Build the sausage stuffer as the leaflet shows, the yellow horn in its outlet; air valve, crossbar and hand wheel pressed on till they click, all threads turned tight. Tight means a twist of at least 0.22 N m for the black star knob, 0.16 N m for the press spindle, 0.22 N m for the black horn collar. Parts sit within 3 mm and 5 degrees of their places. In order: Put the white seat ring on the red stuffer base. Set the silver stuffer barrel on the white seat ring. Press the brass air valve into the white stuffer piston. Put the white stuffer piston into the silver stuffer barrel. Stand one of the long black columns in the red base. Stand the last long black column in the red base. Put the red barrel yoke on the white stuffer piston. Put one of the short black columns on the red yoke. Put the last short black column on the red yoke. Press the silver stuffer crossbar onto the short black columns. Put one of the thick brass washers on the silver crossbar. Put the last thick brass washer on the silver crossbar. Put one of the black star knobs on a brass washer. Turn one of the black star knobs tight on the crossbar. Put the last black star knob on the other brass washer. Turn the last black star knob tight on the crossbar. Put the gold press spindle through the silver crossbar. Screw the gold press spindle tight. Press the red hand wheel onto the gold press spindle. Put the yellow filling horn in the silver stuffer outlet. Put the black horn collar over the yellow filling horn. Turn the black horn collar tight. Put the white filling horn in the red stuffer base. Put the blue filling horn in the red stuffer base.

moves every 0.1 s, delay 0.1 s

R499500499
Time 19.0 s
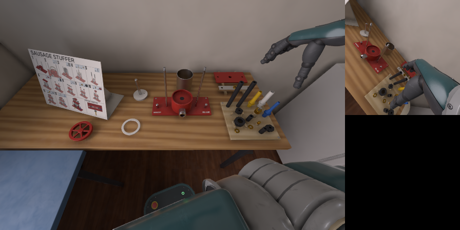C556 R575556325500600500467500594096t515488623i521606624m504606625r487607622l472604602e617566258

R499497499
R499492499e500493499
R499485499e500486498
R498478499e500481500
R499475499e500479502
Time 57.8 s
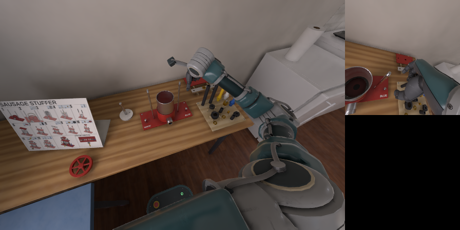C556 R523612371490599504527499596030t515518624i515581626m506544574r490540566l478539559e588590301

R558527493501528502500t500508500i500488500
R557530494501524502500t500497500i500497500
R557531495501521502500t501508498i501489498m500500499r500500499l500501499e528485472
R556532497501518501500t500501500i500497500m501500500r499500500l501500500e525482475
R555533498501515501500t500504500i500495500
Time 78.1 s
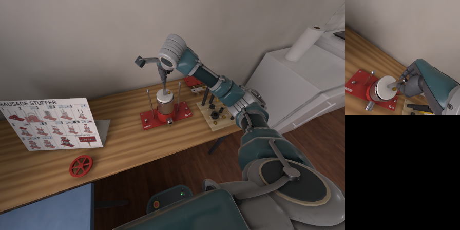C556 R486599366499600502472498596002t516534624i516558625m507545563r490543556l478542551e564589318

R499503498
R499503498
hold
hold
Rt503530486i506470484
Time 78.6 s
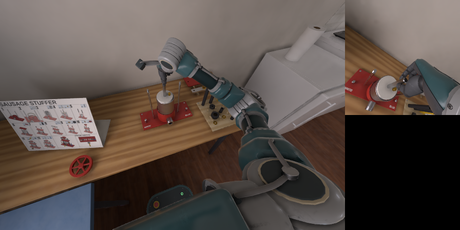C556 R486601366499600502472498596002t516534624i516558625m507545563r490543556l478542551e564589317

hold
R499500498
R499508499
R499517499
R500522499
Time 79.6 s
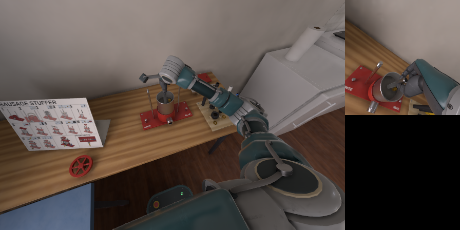C556 R485616366499600502472498596002t515534624i516558625m507545563r490543556l478542551e566596312

R499520498
R499516498
R499511499
R500507498e502499499
hold
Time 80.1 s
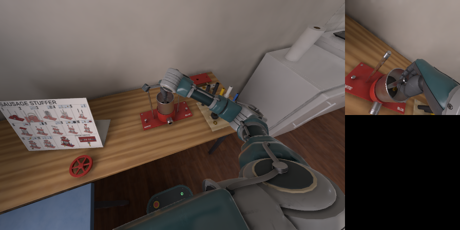C556 R485627366498600502472497596002t515534624i516558625m507545563r490543556l478542551e567599309

hold
R499499499
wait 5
R499500499t502516495i502484494
Rt500501500i500499500
Rt500499500i500501500
Rt500499500i500501500
Rt500499499i500502499
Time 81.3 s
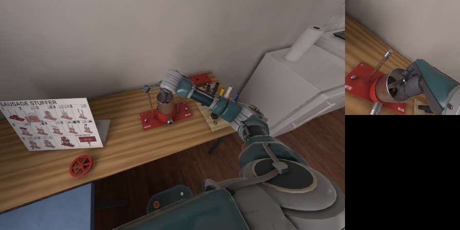C556 R485627366498600502472497596005t515532624i516560626m507545563r490543556l478542551e567599310

Rt500498500i500502500
Rt501492500i500509500m500500502r500500503l501498502
Rt501490500i500510500m500499507r500499504l501497503
R500496498t500493500i499508500m499500505r500498507l501498505
R500484498t500498500i499503500m499500506
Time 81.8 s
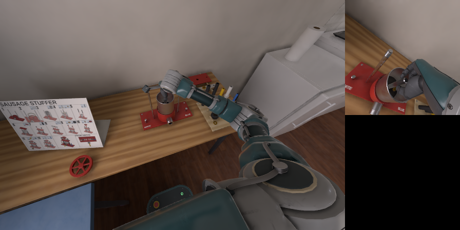C556 R485627366498600502472497596015t515525624i516567625m507544565r490542558l479540553e567599309

R501469499t500499500i499503500m499500505r500500504l500500503
R507458501499498501500i500502500m500499504r500500502
R516453505497494503500m500499503r500500502l500500502
R532457510495489506500m500500502
R546466516493485509500t500499501r500500502l500500502
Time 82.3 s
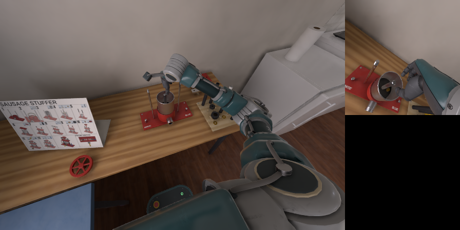C556 R489611367496600501468498595021t515522624i515573625m506543573r490541564l479539557e570593313

R555478520492482511500
R558488522492481511500
R558498522493483511500
R557506521494484510500r500499500
R556515519495486508500
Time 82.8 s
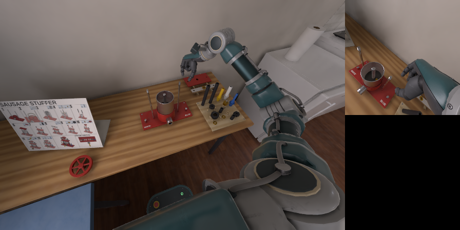C556 R520601379480596483438501579022t515521625i515573625m506543574r490541566l478539559e588583305

R554521517495489506500
R549526515496492505500
R543529513498494503500
R532529509499495502500
R521526505
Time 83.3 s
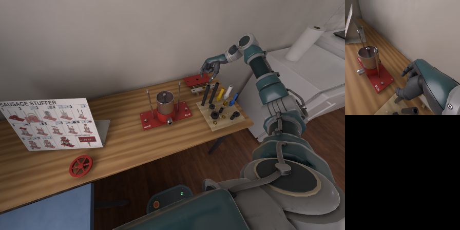C556 R545613387474592473426499568022t515521625i515573625m506543574r490540566l478539559e586583306

R509521502500498500500
R502515499
R499508498
hold
hold
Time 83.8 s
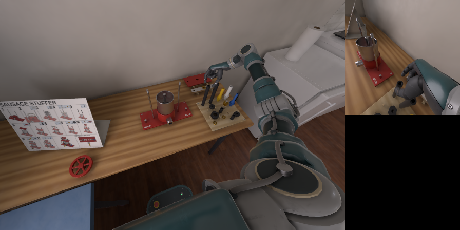C556 R551623389473592471424499565022t515521625i515573625m506543574r490540566l478539559e582585308

hold
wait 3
R500506499501501499500
R500513499501501498500
R500514498
R499510498t500504500i500498500
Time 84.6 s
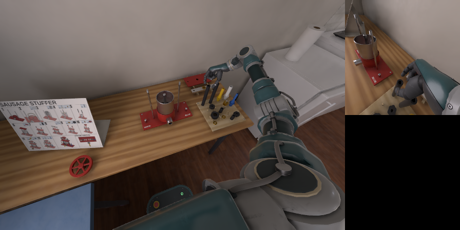C556 R551626390475593472425499566022t515521625i515573625m506543574r490540566l478539559e582586308

R499505498t500506500i500495500
Rt500506500
Rt500506500i500495500
Rt500505500i500495500
Rt500505500i500495500
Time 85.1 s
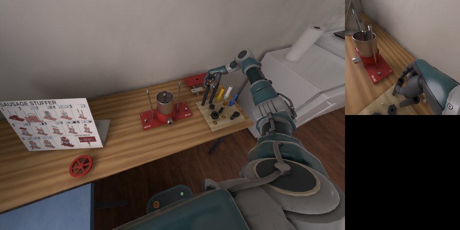C556 R551629390475593472425499566012t515528625i516568625m506543574r490540566l478539559e582587308

Rt500505500i500495500
Rt500505500i500495500
Rt500507498i500494498
Rt501518494i502483494m500500497r500501498l501501498
R499499499500501500500t503528488i505473488r500500497
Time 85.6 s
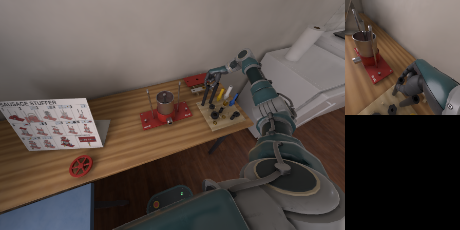C556 R551629390475593472425499566007t515532625i515564626m506544574r490540566l478539559e582587308

Rt504530486i506471487m500500497l501501497
Rt504530486i506470486m500500497r500500497
Rm500500497r500500497l500500498
Rt504529487m500500497l500500498
Rm500500497r500500497l500500498
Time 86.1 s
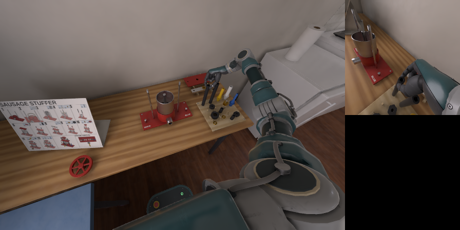C556 R551629390475593472425499566004t515534624i515563625m506544569r491540561l479540555e582587308

R500497498
R500485498m500500497r499500497l500501498
R499473498
R496467496m500500497r500501498l500501498
R491466493
R481463486e511491495
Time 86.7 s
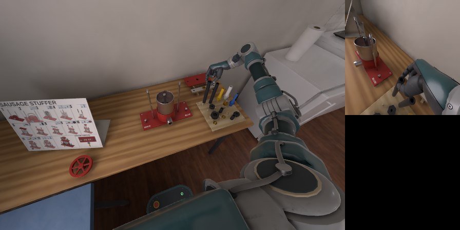C556 R550620389475593472425499566004t515534624i515563625m506544565r490540558l478541552e584584307

R471460479m500501498r499501499l500501499
R465459474
R461459472
R459460473r500502499
R458461474499499501500
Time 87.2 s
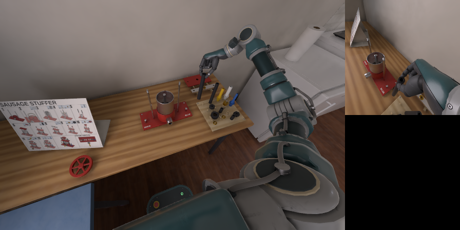C556 R535599379475593472425500566005t515534624i515563625m506545562r490542556l478542551e590581304

R456462475
R455462477
R453462481
R451463484
R449464487500500501500
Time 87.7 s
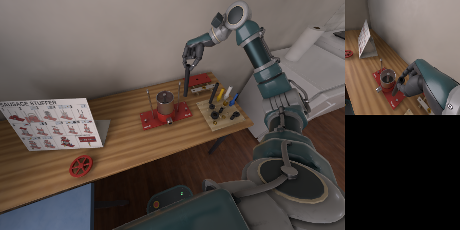C556 R512579366475592471425500566005t515534624i515563625m506545562r490543556l478542551e584578310

R449464490
R448466493
R448468493e461480523
R450473494
R455480494
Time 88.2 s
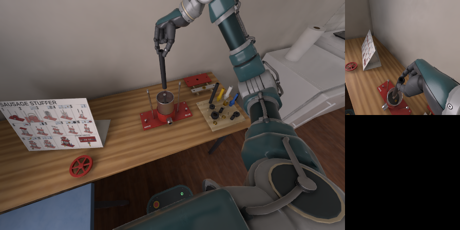C556 R481559362474592471424500565005t515534624i515563625m506545562r490543556l478542551e561568326

R463493494
R473505496
R485512498
R495513498
R500508498
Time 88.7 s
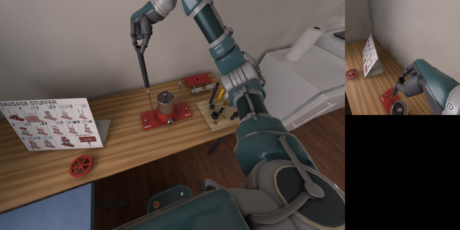C556 R467559360474592471424499565005t515534624i515563625m506545562r490543556l478542551e553569328

hold
hold
hold
hold
hold
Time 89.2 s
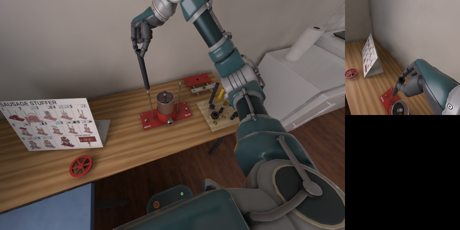C556 R467561360474592471424499565005t515534624i515563625m506545562r490543556l478542551e553569328

hold
R499501498
R497503497
R497504497
R498503497
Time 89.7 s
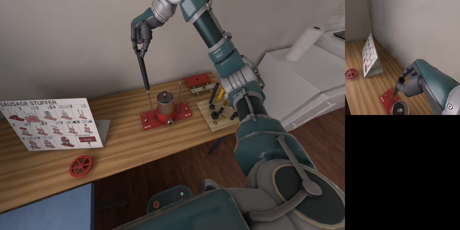C556 R466562360474592471424499566005t515534624i515563625m506545562r490543556l478542551e553570328

R499504498
R500504498
R500504498
R499503498
R499502498
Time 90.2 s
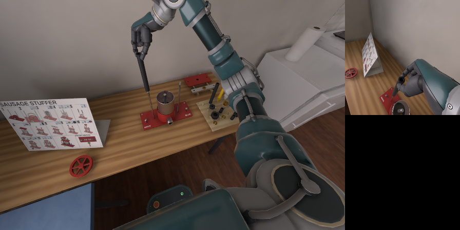C556 R466564360474592471424499566005t515534624i515563625m506545562r490543556l478542551e554571327

hold
hold
hold
R500514498501500500500
R501530497
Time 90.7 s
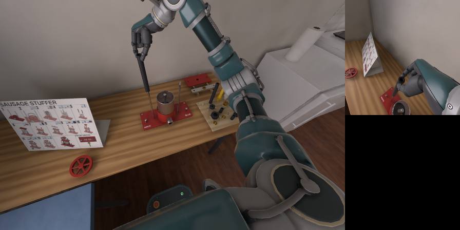C556 R466565360474592471424499566005t515534624i515563625m506545562r490543556l478542551e554572327

R501540497501500501500
R500543498
R499546498
R499546498
R499546497
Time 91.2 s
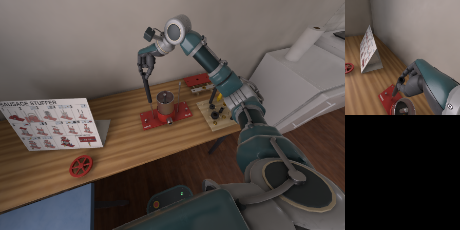C556 R467588359473592472425497566005t515534624i515563625m506545562r490543556l478542551e559584322

R499546498
R499546498
R500546498
R499546498
R499544498501500499500
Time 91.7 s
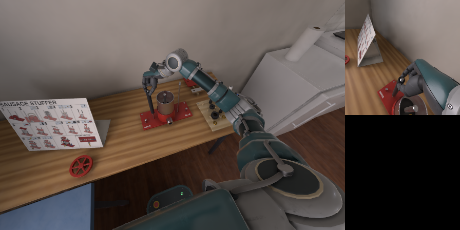C556 R467613359472592472425497566005t515534624i515563625m506545562r490543556l478542551e563595314

R499536498
R499528498e502507494
R499518498
R500510498
hold
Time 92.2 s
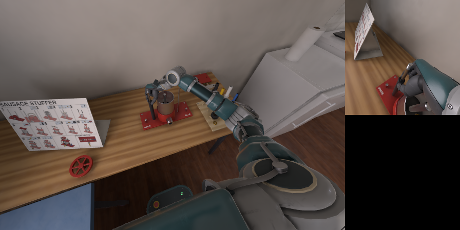C556 R466629359473592473425497566005t514534624i515563625m506545562r490543556l478542551e563601310

R499503498
hold
hold
R499500499500500500500
hold
hold
hold
R499499499
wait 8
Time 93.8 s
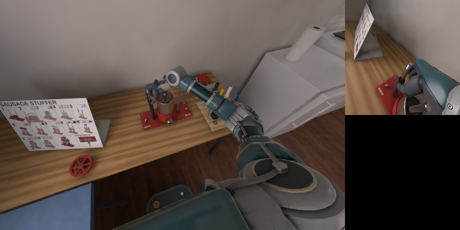C556 R466628359472592473425497566005t515534624i515563625m506545562r490543556l478542551e563601310

R499501498t502517495i503482494
R499503498500499500500t500502500i500498500
R500503498t500499500i500501500
Rt500499500i500502500
Rt500498499
Rt500498500i500502500
Rt500490500i500508500m500500502r500499502l500499501
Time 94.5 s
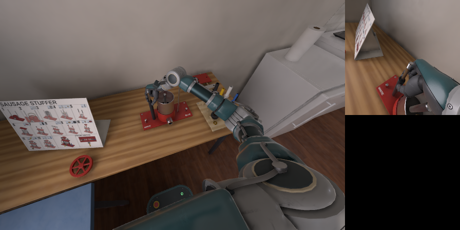C556 R466629359473592473424497565009t514531624i515565625m506545562r490543556l478542551e564601310

Rt501490500i500509500m500498507r500498506l501498505
R500497499i500506500m500499509r500499504l500498503
R503487502t500497500i500501500m500498508r500497505l501498505
R507475508500501500500m500500505r500498504l500500503
R517467517500504500500m500500503
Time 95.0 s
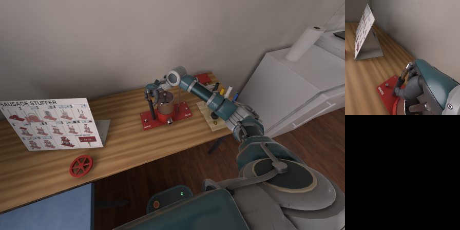C556 R467627360473592472424497565022t515521624i515573625m506543571r490541561l478540555e564600310

R526464525499508499500r500500502l500500502
R534465533499512499500r500500502
R539469537500514500500
R545475536500515500500m500500501r500501501l501500501
R549481533500514499500r500501501
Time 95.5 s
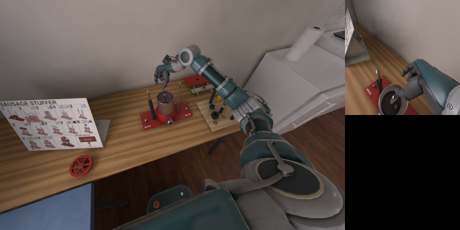C556 R482610375469592477436498577022t515521624i515573625m506543573r490539565l478539558e569591314

R553487527500512499500
R557493521500510499500
R561499515500508500500
R562503511500506500500
R562507506500505499500
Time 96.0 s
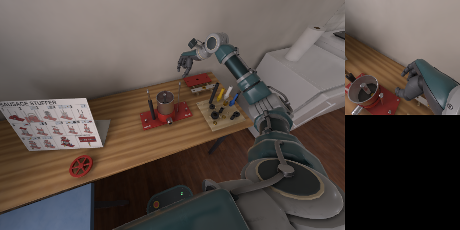C556 R515605390465592483455499589022t515521624i515573625m506543574r490540566l479540559e584584308

R562509504500505499500e525490483
R562510503500504500500
R561511503500504500500
R558514502500504500500
R552515502500504500500
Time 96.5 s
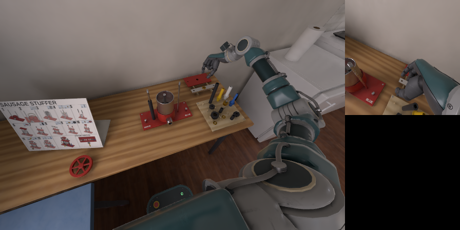C556 R546610393464592486462499592022t515521624i515573625m506543574r490540566l479540559e593581300

R540518501500504499500
R526520500500503499500
R513519499
R503516498
R499509498
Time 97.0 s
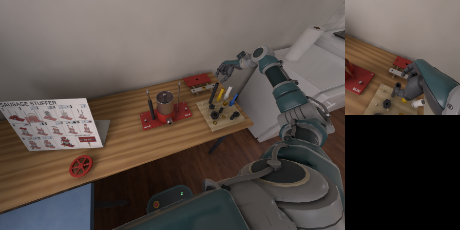C556 R565620395464592488467500594022t515521624i515573625m506543574r490540566l479540559e596582297

hold
hold
hold
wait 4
R499508497500501500500
R498516497
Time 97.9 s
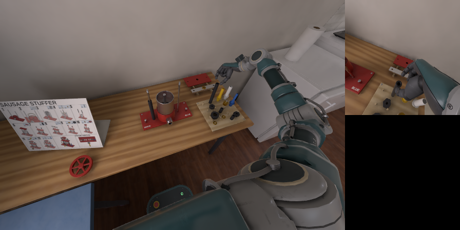C556 R565623395464593488467500594022t515521624i515573625m506543574r490540566l479540559e596582296

R498517497
R499511498t500503500i500497500
R499506498t500505500i500495500
Ri500495500
Rt500505500i500495500
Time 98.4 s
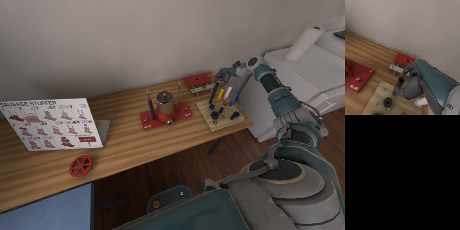C556 R565630394464592488468500595016t515525624i515569625m506543574r490540566l479540559e595585296

Rt500504500i500495500
Rt500504500i500495500
Rt500504500i500495500
Rt500504500i500494500
Rt501505499i501494499
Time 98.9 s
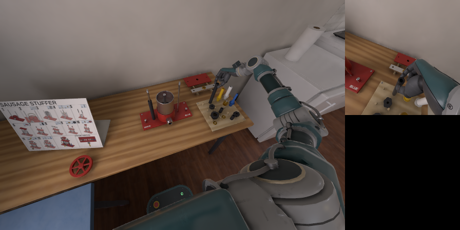C556 R565629394464592488468500595009t515529625i515564626m506543574r490540566l479540559e595585296

Rt501515495i502485494m500500498r500500498l500500498
Rt502525491i504476490m500500497r500500497
Rt503528489i505474488l500500497
Rt502525491i504477491m500500497r500500497
Rt502516495i503485495m500500497r500500497l501501498
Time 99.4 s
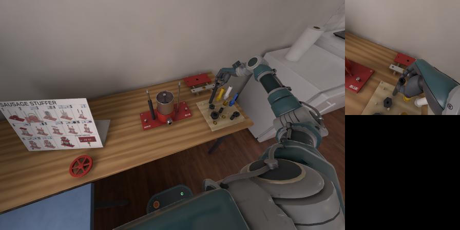C556 R565630394464592488468500595006t515532624i515561625m506543572r490540563l479540557e595585296

Rt502513496i502487496m500500497l501501498
Rm500500497r500500497l500501498
R500496499m500500497l500500498
R500485499
R499472498m500500497r500501497l500500498
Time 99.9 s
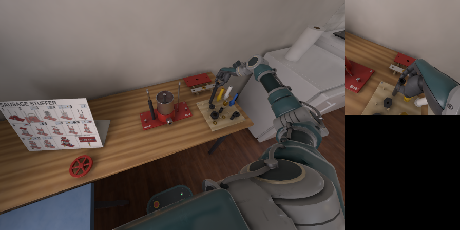C556 R565629394464592488468500595006t515531624i515562625m507544567r490540559l479541554e595585296

R496465497
R492462495t502516495i503483494m500500497l500501498
R481457492t502519493i503480492m500501498r499501499e507484500
R471452490t502522492i504477491
R465449487t503525490i505475489m500501499r499502499
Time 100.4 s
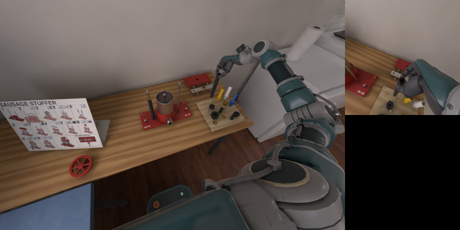C556 R559608392464593488468500595006t515532624i515561625m507544563r490541557l478542551e598578295

R462449486500500501500t503528489i505473488
R462449486t504529488i506471487
R461450486
R460451486
R459452485
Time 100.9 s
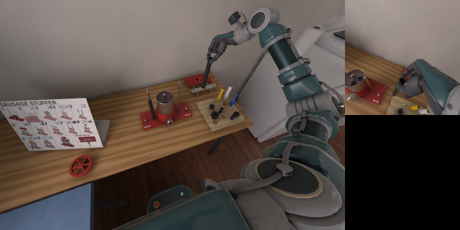C556 R539581385464592488468500595006t515532624i515561625m507545563r490543556l478542551e597572300

R458453484
R457454484
R456461484
R457471484
R463487486
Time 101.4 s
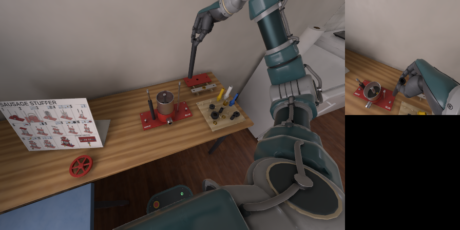C556 R516559378464592488468500595006t515532624i515561625m507545563r490543556l478542551e586568312

R473501489
R485511493
R495513497
R499508499
hold
